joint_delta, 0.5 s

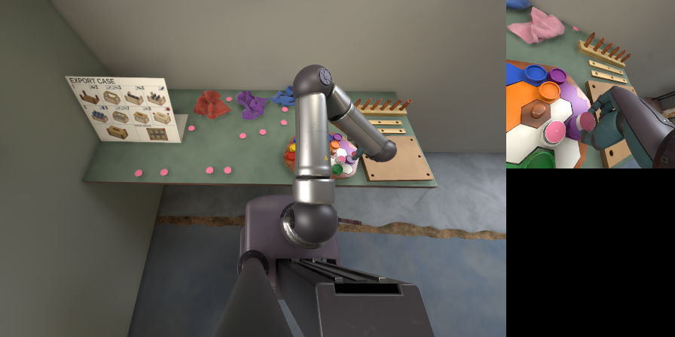R joints 0 69 -65 116 124 56 -98, 396 -338 90, 0 0 -100, 82 -57 0, 20, tips 15 22 124, 15 69 126, 6 44 66, -10 41 59, -22 40 54. Torso joints 705. Base. Camera 1 153 798, 41 0 -91, 0 -100 0

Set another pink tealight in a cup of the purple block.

R508517515497523501486485t501506499i501493499m500500500r500500500l500500500
